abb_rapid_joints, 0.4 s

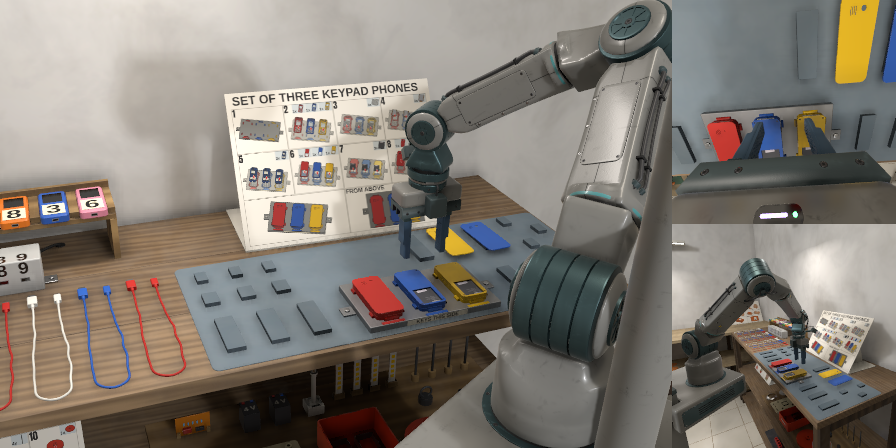R joints -96 -49 -113 116 -57 57 41, 432 -256 67, 0 -1 -100, -47 -88 1, 57. Torso joints 531. Base. Camera -242 778 716, 58 -68 -44, -76 -65 2
MoveAbsJ [-96.5,-49.4,-113.1,115.5,-57.2,56.6,41.3], vmax, fine, tool0;
g_MoveTo 57.4;
Set_torso [531.0];
Set_base [0.0,0.0,0.0];

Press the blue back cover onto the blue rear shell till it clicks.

MoveAbsJ [-93.5,-54.9,-115.5,103.1,-57.6,61.9,27.5], vmax, fine, tool0;
Set_base [0.1,0.0,0.0];
